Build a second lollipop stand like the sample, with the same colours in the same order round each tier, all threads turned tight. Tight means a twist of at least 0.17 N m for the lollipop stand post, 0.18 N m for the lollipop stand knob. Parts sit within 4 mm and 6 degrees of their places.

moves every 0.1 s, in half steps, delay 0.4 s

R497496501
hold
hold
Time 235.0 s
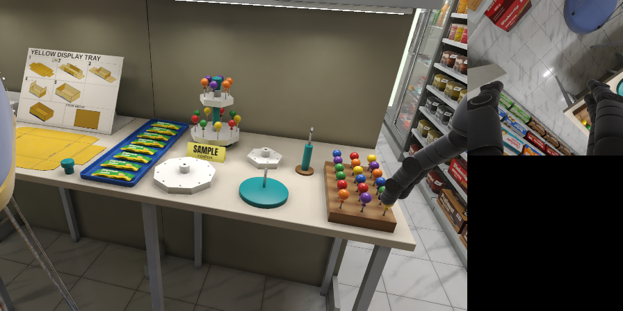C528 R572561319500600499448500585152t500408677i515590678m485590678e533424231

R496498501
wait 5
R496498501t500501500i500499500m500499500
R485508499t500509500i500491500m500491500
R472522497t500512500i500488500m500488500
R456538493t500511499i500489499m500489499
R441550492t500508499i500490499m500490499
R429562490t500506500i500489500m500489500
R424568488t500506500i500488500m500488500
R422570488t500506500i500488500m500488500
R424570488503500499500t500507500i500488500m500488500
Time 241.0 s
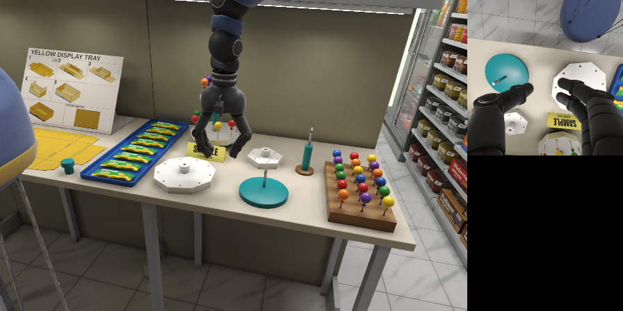C528 R495594434500600500401500514043t500467676i515533678m485533678e562442381

B496499544
B497499536
B497499528
B498499520
B499500511
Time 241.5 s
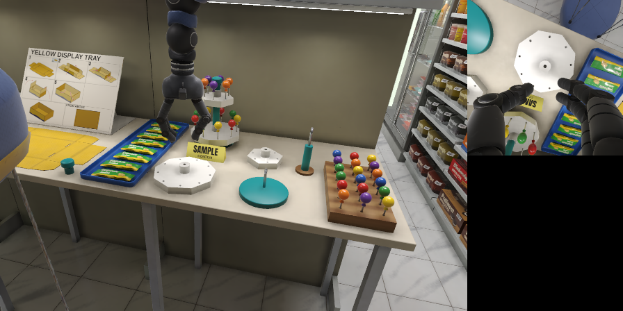C528 R466594457500600500401500489043t500467676i515533678m485533678e543442424

hold
hold
hold
R499494497
R499484497e505492498
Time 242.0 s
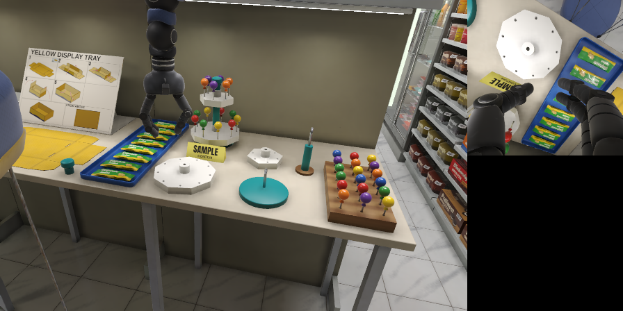C528 R456594462500600500402500481043t500467676i515533678m485533678e537442433

R499470497e503478499
R496456499e503464499
R497448497e504458493
R499442497e508456490
R499446497e507460492
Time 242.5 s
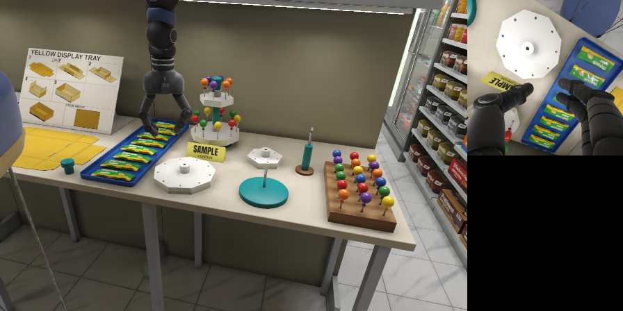C528 R456593462500600500402500481043t500467676i515533678m485533678e537441433

R499450497e506460496
R499452497e503460497
R498454499e503460497
R496456499e505464498
R497456497e505464498
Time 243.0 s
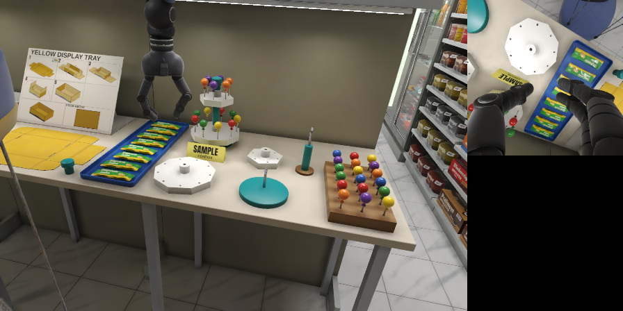C528 R456580462500600500402500482043t500467676i515533678m485533678e537429432

R499458497e505464498
R499468497e504470501
R499484497
hold
hold
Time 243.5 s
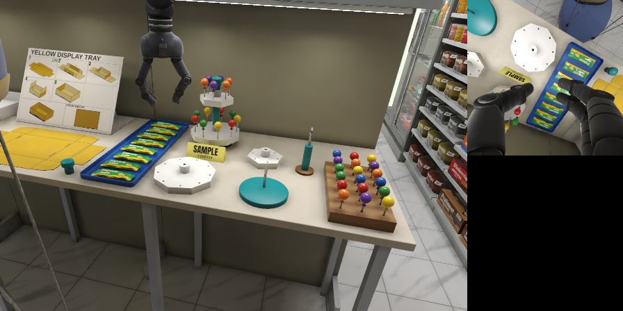C528 R456569462500600500402500481043t500467676i515533678m485533678e537417433

hold
hold
R503510491
R510526482
R520546473508496503500
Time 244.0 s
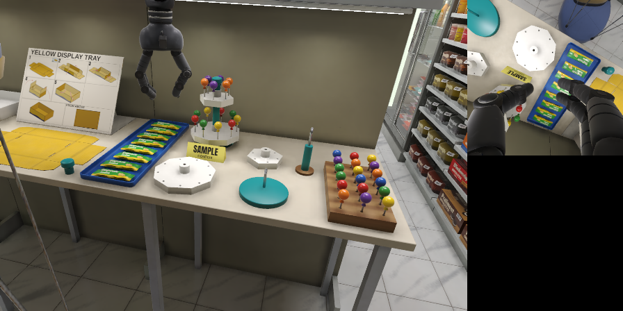C528 R456565462500600500402500481043t500467676i515533678m485533678e537413433

R526560467517492506500
R533570459525488508500e577576419
R534572457531486509500e578570402
R530564462531488509500e576568391
R524558466527490507500e571572387
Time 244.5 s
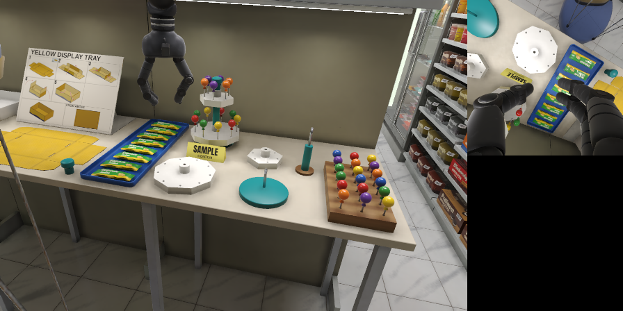C528 R458571460499600502402500480043t500467676i515533678m485533678e540417431

R521552471525490507500e557566395
R521556471524490504500e548560404
R521562471520492503500e541566412
R515558475516496503500
R509544486
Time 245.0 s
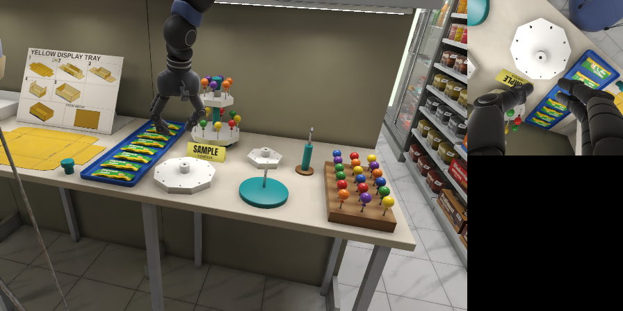C528 R467589451490597524405498470043t500467676i515533678m485533678e557434410

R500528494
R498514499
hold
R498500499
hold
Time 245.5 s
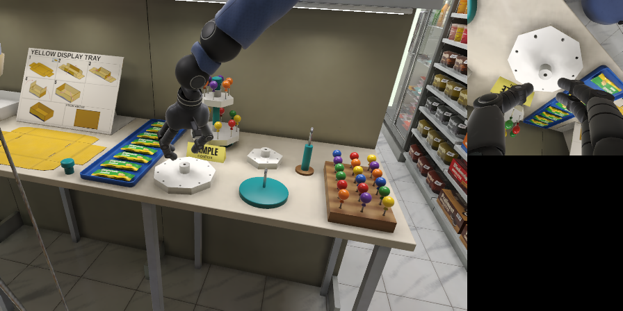C528 R471604445486592537407500464043t500467676i515533678m485533678e566451390

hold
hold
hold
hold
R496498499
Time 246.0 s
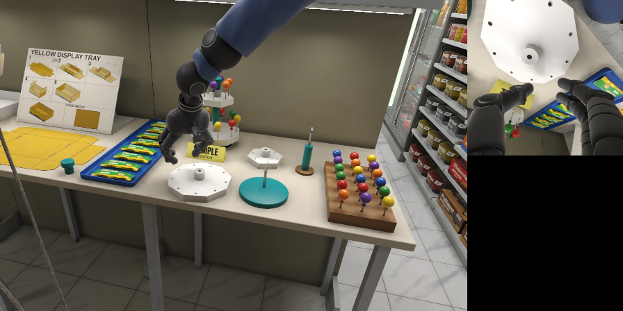C528 R471606445486592537407500464043t500467676i515533678m485533678e567455387

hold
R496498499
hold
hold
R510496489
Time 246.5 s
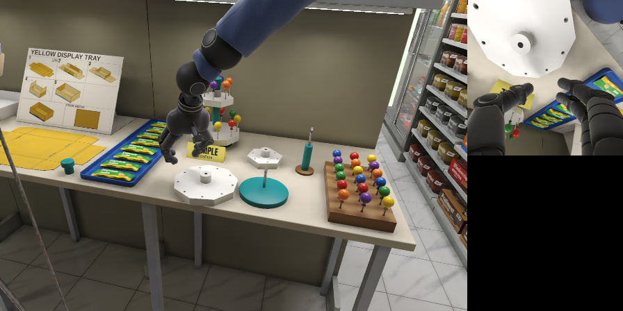C528 R471606445486592537407500464043t500467676i515533678m485533678e567455387

R524494481
R525492481494500500500
R522494486485504501500
R524494487470510500500
R526492486458514500500
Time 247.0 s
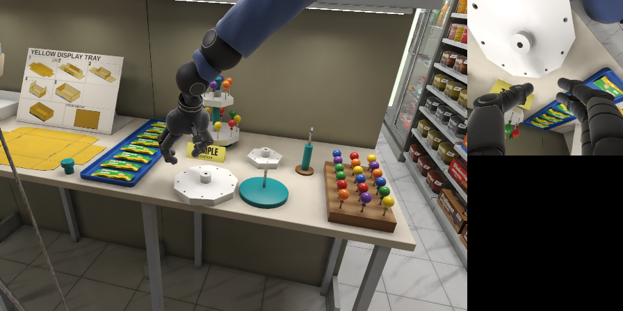C528 R472606445486592537407500464043t500467676i515533678m485533678e566453389

R528490486454516499500e482472540
R528492486456514498500e477480549
R524494485469510498500e484482533
R523498483482506498500e494490513
R522506478
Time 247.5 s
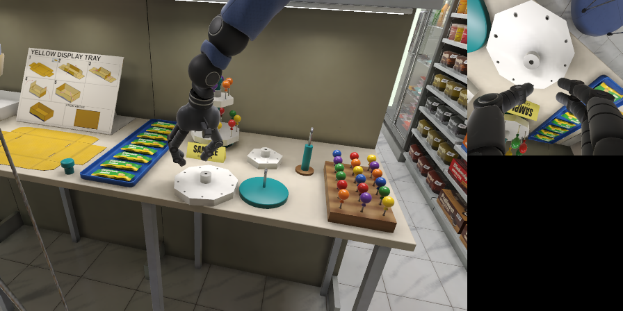C528 R480605440487598516404492472043t500467676i515533678m485533678e561439401

R520510479496500499500
R512506485
R503502491
R499500496
hold
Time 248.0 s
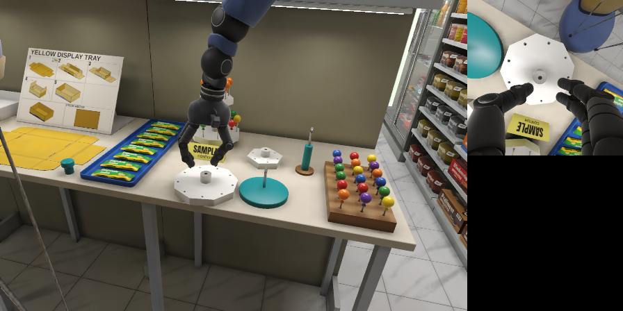C528 R486605436488599498403488481043t500467676i515533678m485533678e559436405

R499498497
hold
hold
hold
R501506496
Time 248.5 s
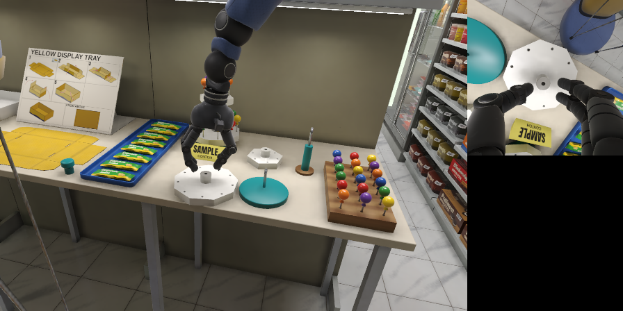C528 R488607434488599497403488481043t500467676i515533678m485533678e560436404

R502516494
R501524496
R500524500
R499524497
R499520497t500504500i500496500m500496500
R498512499t500511500i500488500m500488500
R498504499t500511500i500488500m500488500
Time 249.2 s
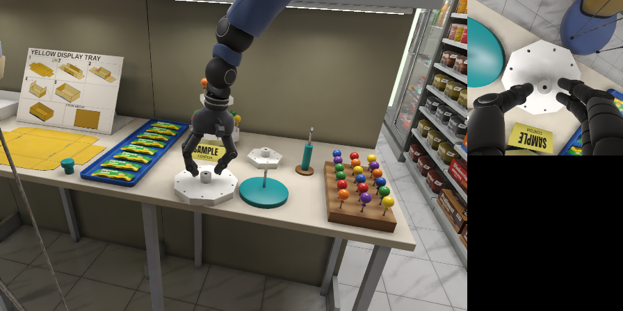C528 R489611433488599497403488481043t500467676i515533678m485533678e561441403

Rt500504500i500497500m500497500
Rt500507498i500495498m500495498
Rt500514495i500490496m500489496
Rt500512496i500491497m500490497
R499494497t500513495i500491497m500489496e500494500
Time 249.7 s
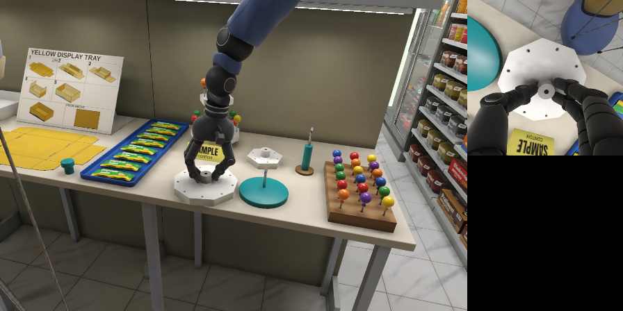C528 R489615433489599497403488481024t500476676i515522678m485523678e562446402

R497480497t500515493i500489496m500487495e494472511
R496464499t500517493m500486495e491454514
R500448500t500518493i500487496m500485495e481430523
R504438495500498500500t500519492i500486495m500484494e478416520
R513442492500492500500t500521491i500484495m500481494e478416514
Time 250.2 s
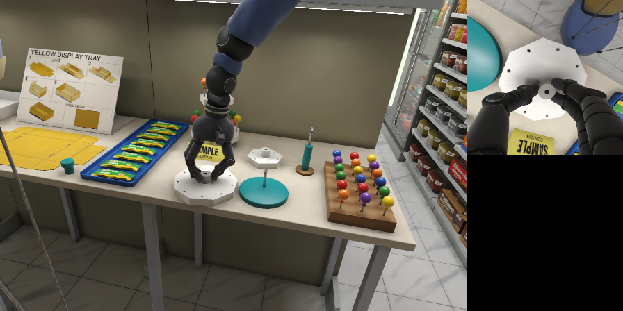C528 R489615433488599497403488481019t500479676i515520677m485521677e561446402

R524452485500486500500t500524489i500482493m500479492e478424509
R536450481500480500500t500525488i500481493m500479492
R543440481500476500500
R536442483500482500500e480426485
R526456486e491450478
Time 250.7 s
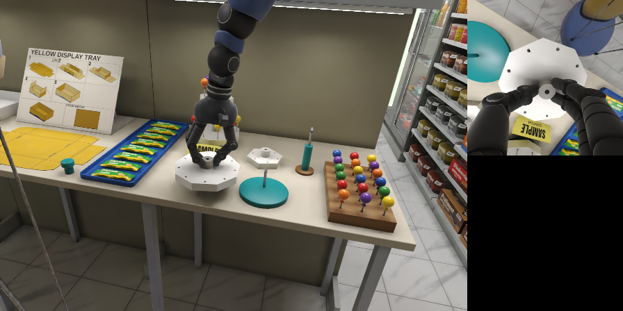C528 R491602432489599497403488477018t500479675i515519677m485521677e557427407

R517480489500498500500
R508496494
R503504497
R501502498
hold
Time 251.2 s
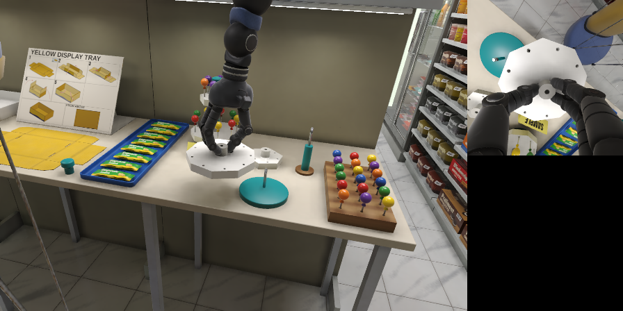C528 R500589428489599496408488464017t500479675i515519677m485521677e551406405

R499496497
hold
R499496497
hold
hold
R518496498
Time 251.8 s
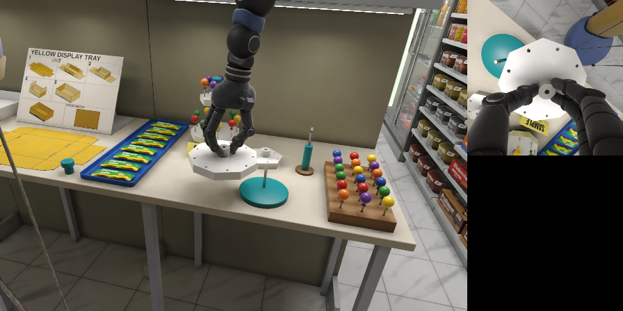C528 R501591428489599496408488464017t500479675i515519677m485521677e551407405

R539496498
R555496500500500500500
R565496497e496484494
R573496498e492484497
R572496499
R566496499
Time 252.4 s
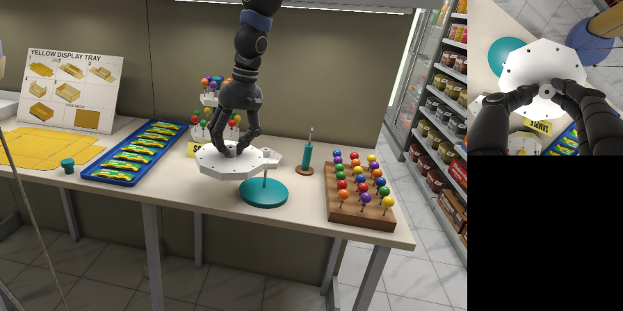C528 R507591428489599496408488464017t500479675i515519677m485521677e551405404

R560498497
R544506496498500499500
R526510498
R511508499
hold
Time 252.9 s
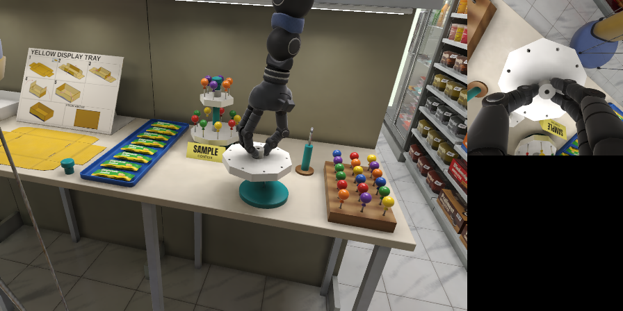C528 R525591428488599496408488464017t500479675i515519677m485521677e550400402

hold
hold
hold
hold
R499500497
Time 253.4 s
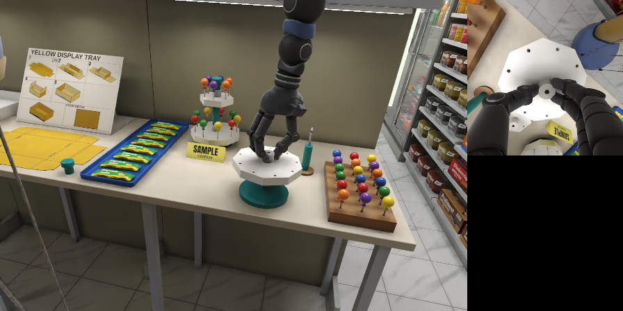C528 R530593428488599495408487464017t500479675i515519677m485521677e551402402

R499504497
R499506497
R499508497
R499508497
R499506497
R499506497
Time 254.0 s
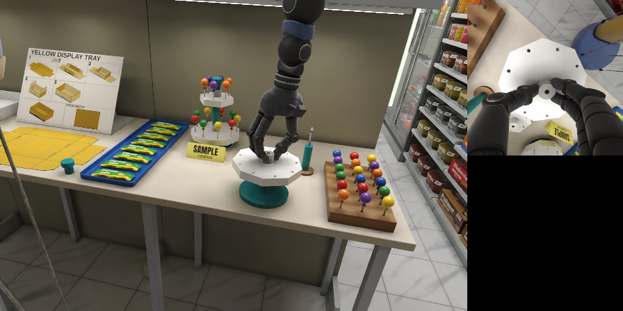C528 R530594428489599495408487464017t500479675i515519677m485521677e551403401

R499506497
R499508497
R498506499
R497506497
R499508497e505518504
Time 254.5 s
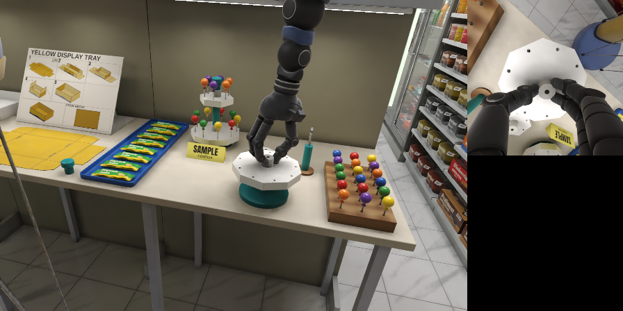C528 R530597428489599495408487464017t500479675i515519677m485521677e553406401

R499508497
R498506499
R498506499
R499506497
R499508497
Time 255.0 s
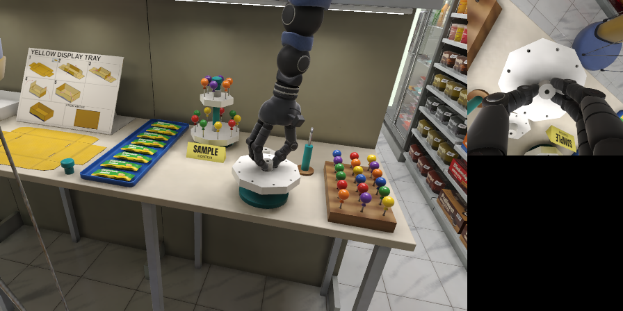C528 R530600428488599495408487464017t500479675i515519677m485521677e554409401

R499508497
R499508497
R499506497
R499506497
R499506497
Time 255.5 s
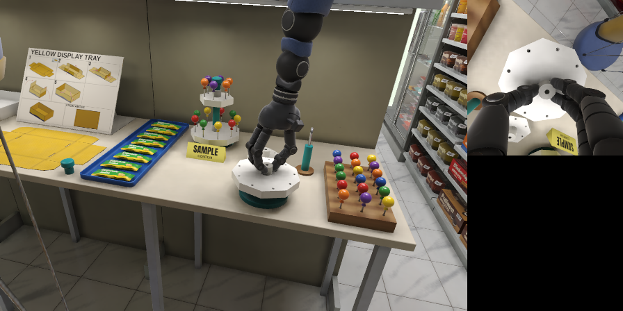C528 R530603428489599495408487464017t500479675i515519677m485521677e555413401

R499506497
R499508497
R499508497
R499508497
R499506497
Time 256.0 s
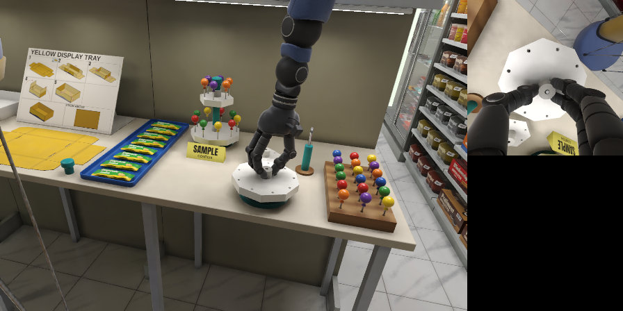C528 R530606428489599495408487464017t500480675i515519677m485521677e556416401

R499506497
hold
R499496497
R498496499
hold
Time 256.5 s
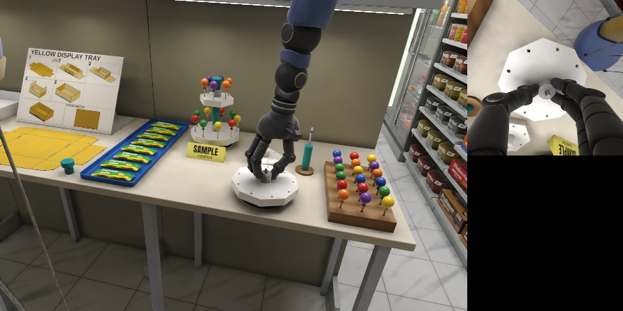C528 R530609428489599495408487464017t500480675i515519677m485521677e558420400

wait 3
R498498499t500520492i500484494m500483494
R498500499t500508497i500494498m500493498
Rt500499500i500501500m500501500
R498496499t500498500i500502500m500502500
R498484499t500497500i500503500m500503500
R498466499t500500499i500500499m500499500
R499450497t500499500i500501500m500501500
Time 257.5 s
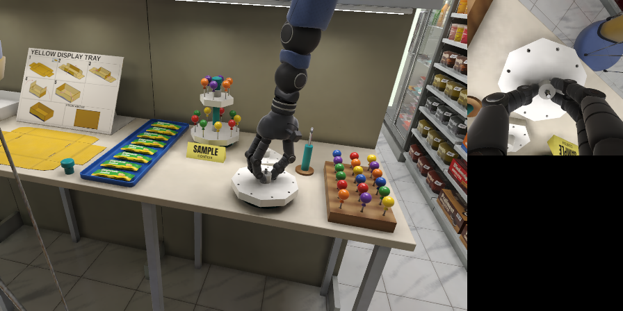C528 R530610428489599495408487464019t500479675i515519677m485521678e558420400

R496442494i500501500
R489438496504502499500t500498501i500503501
R481434500511504499500t500498501m500501500e477438492
R464436500522510499500t500498501i500502501m500501500e483440477
R446436503532516498500e490448463
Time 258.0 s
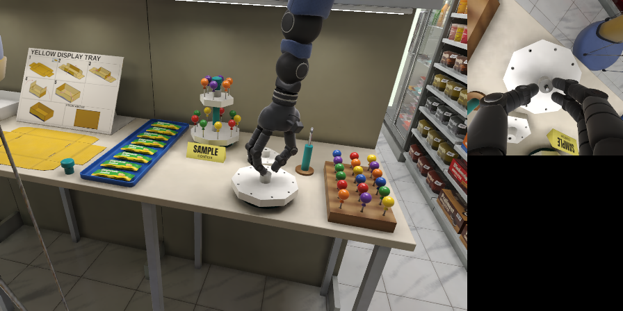C528 R530602428489599495408488464024t500476675i515522677m485523678e556414401

R436432501542518502500t500499500i500501500e500456445
R435428503546520503500t500499500e504466438
R440432503539516503500e505476449
R448442503527510501500
R460456505
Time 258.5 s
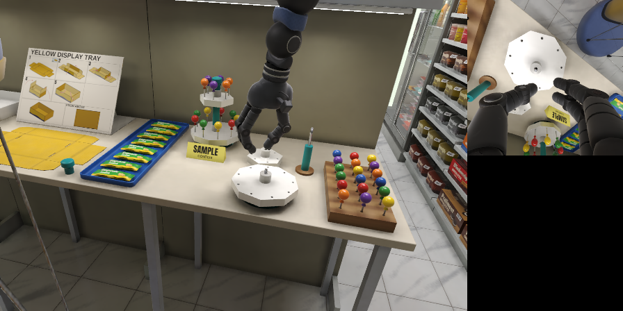C528 R521586430491599514405495471028t500474676i515525678m485525678e550396396

R473474504506502502500
R485486501
R492492499
R497494497
R497494497
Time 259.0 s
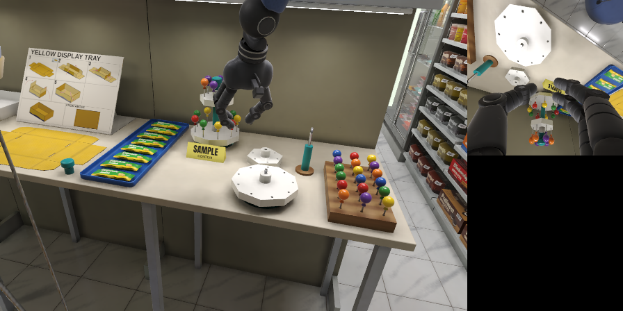C528 R508571432493592538402501480029t500473676i515525678m485525678e549387386

hold
hold
hold
hold
R499498497
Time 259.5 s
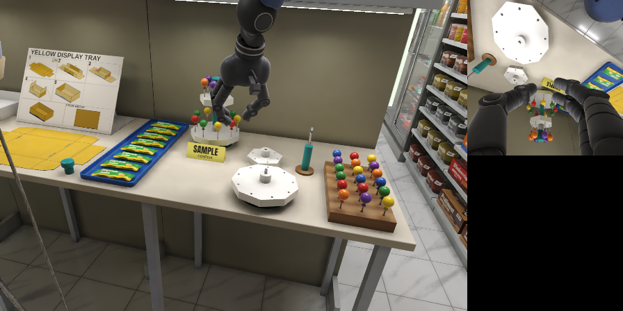C528 R507570432492592539402500480029t500473676i515525678m485525678e548386385

R501498496
hold
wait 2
R513504494
R531510490499498497500
R541512486498486493500
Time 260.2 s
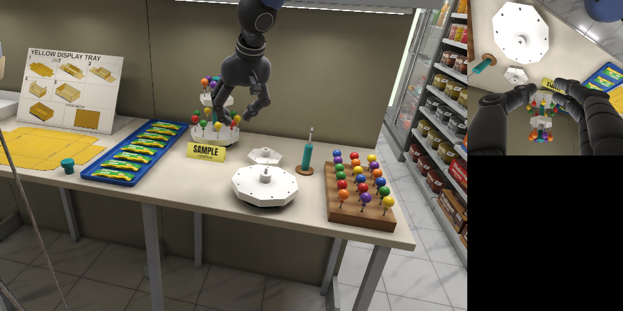C528 R507570432492592539402500480029t500473676i515525678m485525678e548386385

R543512487498472489500
R547514487498460482500
R551516486497450478500
R551516486497444478500e497504522
R549514487495442477500
R547514487495442477500
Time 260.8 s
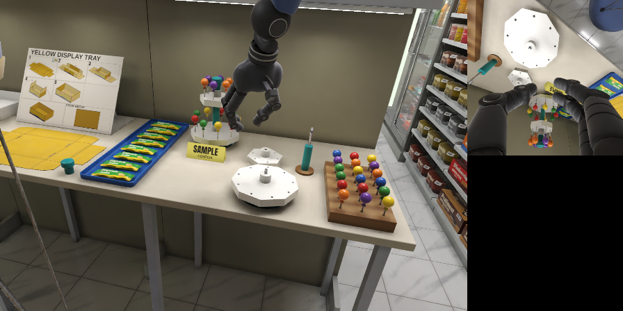C528 R516573430492593537405504470029t500473676i515525678m485525678e549386385

R544512488495442479500
R543512487494442481500
R543512487494442481500
R541512486496440482500e496512530
R538512488495440484500e495512534
